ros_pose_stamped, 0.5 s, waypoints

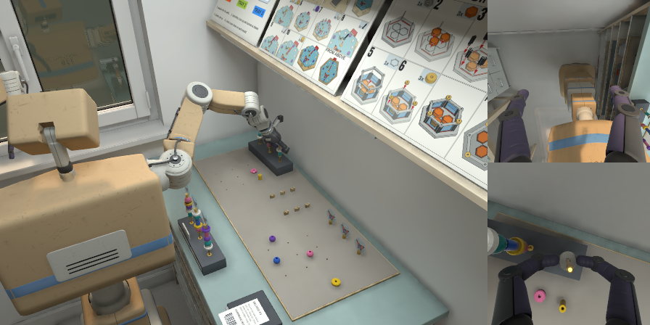R 290 -781 106, 14 -49 -86, -96 -28 0, 23, tips 0 -21 130, 0 18 131. L 397 98 320, 0 0 -100, 0 -100 0, 126, tips 0 75 146, 0 -74 147. Base. Camera -953 -87 1001, 77 -32 -56, -42 -91 -5
right_pose: {position: {x: 0.2902, y: -0.7809, z: 0.1060}, orientation: {x: 0.770, y: -0.579, z: 0.212, w: 0.161}}
right_gripper: {position: 0.0226}
right_thumb: {thumb_x: 0.0000, thumb_y: -0.0212, thumb_z: 0.1300}
right_index: {index_x: 0.0000, index_y: 0.0180, index_z: 0.1307}
left_pose: {position: {x: 0.3975, y: 0.0977, z: 0.3203}, orientation: {x: -1.000, y: 0.000, z: 0.001, w: 0.001}}
left_gripper: {position: 0.1261}
left_thumb: {thumb_x: 0.0000, thumb_y: 0.0746, thumb_z: 0.1460}
left_index: {index_x: 0.0000, index_y: -0.0741, index_z: 0.1465}
base: {forward: 0.0000, left: 0.0000, turn_left: 0.000}

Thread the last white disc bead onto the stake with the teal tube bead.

right_pose: {position: {x: 0.2900, y: -0.7809, z: 0.1054}, orientation: {x: 0.770, y: -0.579, z: 0.211, w: 0.161}}
right_gripper: {position: 0.0329}
right_thumb: {thumb_x: 0.0000, thumb_y: -0.0275, thumb_z: 0.1309}
right_index: {index_x: 0.0000, index_y: 0.0239, index_z: 0.1310}
